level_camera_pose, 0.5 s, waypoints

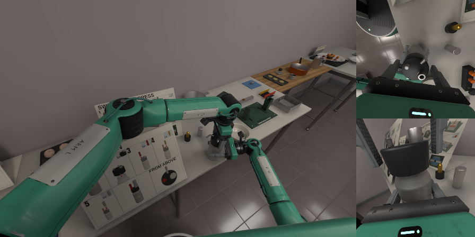R 172 637 421, -99 15 6, 6 0 100, 69. L 192 549 420, 0 100 0, -8 0 100, 85. Base. Camera 706, 0 70 71, 100 0 0
R543659355401515506506500600069 L548637355500600500492500600085 B500500500

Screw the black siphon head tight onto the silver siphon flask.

R543659355401515506506499600058 L548637355500600501492499600057
